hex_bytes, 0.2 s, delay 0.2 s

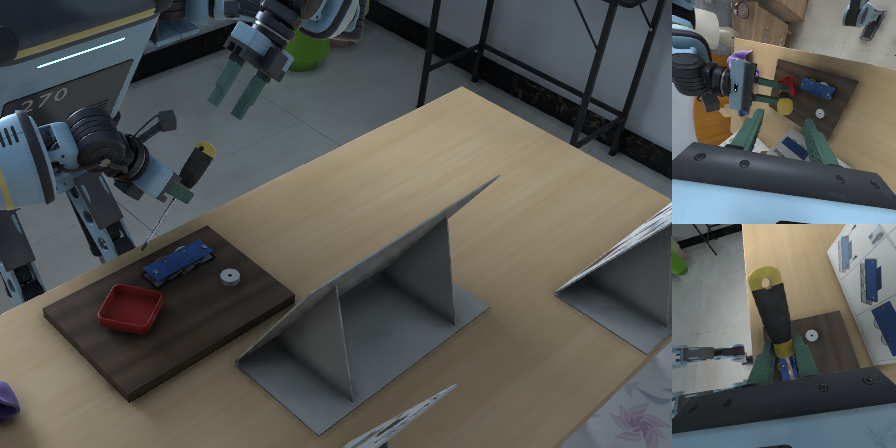R -180 914 1190, 48 74 47, 70 -1 -71, 27. L -108 798 1272, -47 74 -48, 52 67 53, 55. Base. Camera 1895, 5 63 78, 100 -8 0

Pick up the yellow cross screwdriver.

7FF8037F8800800800FFF8008008008008008007FE800800800
